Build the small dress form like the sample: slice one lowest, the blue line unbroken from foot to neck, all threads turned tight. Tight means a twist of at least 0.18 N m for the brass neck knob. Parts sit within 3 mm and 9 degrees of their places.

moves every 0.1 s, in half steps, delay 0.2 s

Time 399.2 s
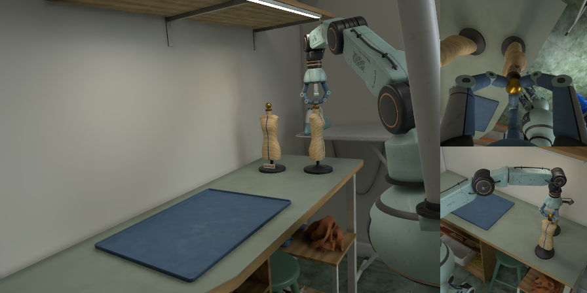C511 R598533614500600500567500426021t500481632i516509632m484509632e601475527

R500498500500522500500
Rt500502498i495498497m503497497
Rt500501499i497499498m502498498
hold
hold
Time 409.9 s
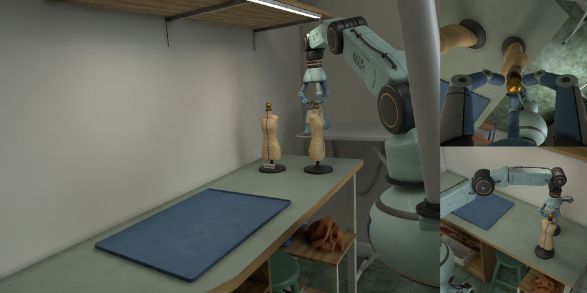C511 R598532614500600500584500446032t500476632i521512632m479512633e601475527

R500500500500392500500
R500500500498390501500
R500500500498390501500
R500500500499390503500
R500500500501390502500
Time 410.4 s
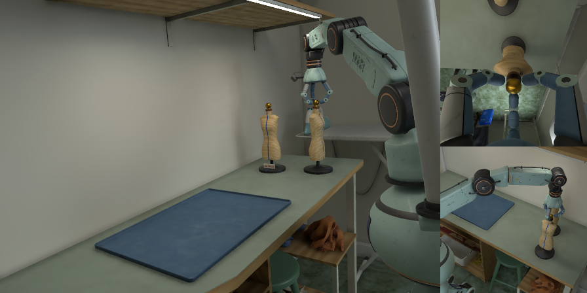C511 R598532614500600500584500555032t500476632i521512632m479512633e601475527

R502500499500390500500
R500500500500392500500
R500500500500390500500
R500500500500390500500
R500500500498392501500
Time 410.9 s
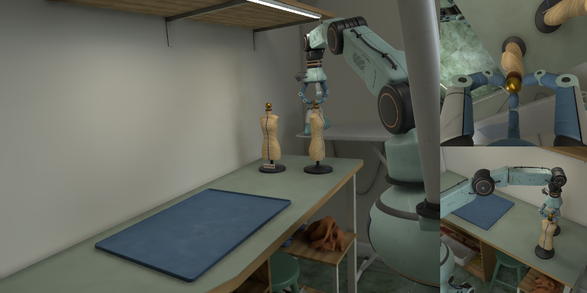C511 R598532614500600500495500600032t500476632i521512632m479512633e601475527

R500500500498390501500
R500500500500392500500
R500500500500392500500
R500500500500390500500
R500500500500390500500
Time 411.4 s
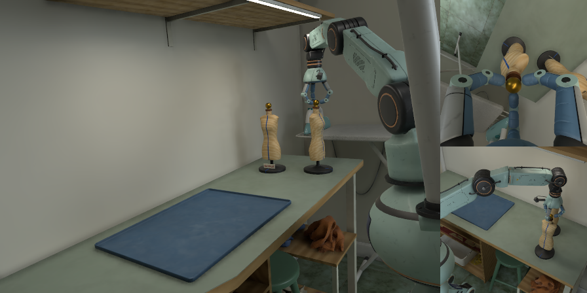C511 R598532614500600500411500545032t500476632i521512632m479512633e601475527

R500500500500392500500
R500500500500392500500
R500500500498390501500
R500500500498390501500
R500502500500392500500
